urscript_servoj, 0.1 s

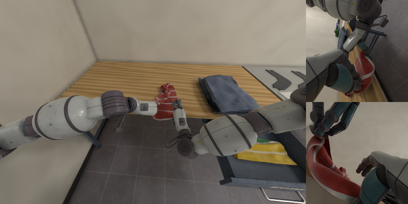R joints -63 144 42 124 -38 -98 127, 679 -94 813, 84 9 -53, 53 6 85, 90, tips 21 3 153, 30 113 155, 6 113 155. L joints 80 54 -62 136 38 -56 -19, 619 67 882, 67 7 -74, -10 100 0, 0, tips 19 -52 154, 29 -65 155, 5 -64 155. Torso joints 377. Base. Head 5 45. Camera 235 7 1329, 70 6 -71, 9 -100 0
servoj([-1.1041, 2.5057, 0.7278, 2.1634, -0.6610, -1.7139, 2.2176]) # right
rq_move(63) # right
set_thumb([0.021, 0.003, 0.153]) # right
set_index([0.030, 0.113, 0.155]) # right
set_middle([0.006, 0.113, 0.155]) # right
servoj([1.3961, 0.9389, -1.0822, 2.3746, 0.6710, -0.9826, -0.3235]) # left
rq_move(255) # left
set_thumb([0.019, -0.052, 0.154]) # left
set_index([0.029, -0.065, 0.155]) # left
set_middle([0.005, -0.064, 0.155]) # left
set_torso([0.377])
set_base([0.000, 0.000, 0.0000])
set_head([0.0875, 0.7854])

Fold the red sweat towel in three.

servoj([-1.1059, 2.5047, 0.7310, 2.1672, -0.6565, -1.7225, 2.2128]) # right
set_thumb([0.022, 0.003, 0.153]) # right
set_middle([0.006, 0.114, 0.155]) # right
servoj([1.3958, 0.9386, -1.0821, 2.3750, 0.6696, -0.9835, -0.3224]) # left
set_thumb([0.025, -0.084, 0.140]) # left
set_index([0.029, -0.043, 0.146]) # left
set_middle([0.006, -0.054, 0.150]) # left
set_base([0.000, 0.000, -0.0001])
